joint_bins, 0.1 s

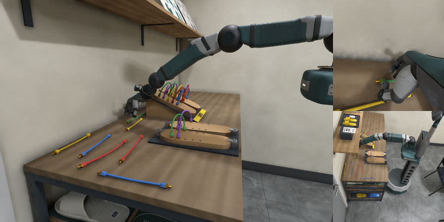R joints -4 84 41 13 33, 852 86 33, 14 34 -93, 93 -37 0, 15, tips 18 26 106, 17 68 107, 6 44 75. Torso joints 706. Base. Camera 219 822 307, 48 -84 -25, -87 -50 1

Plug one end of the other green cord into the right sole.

128 134 120 129 128 41 128 128 128 128 128 128 128 128 128 128 128 128 128
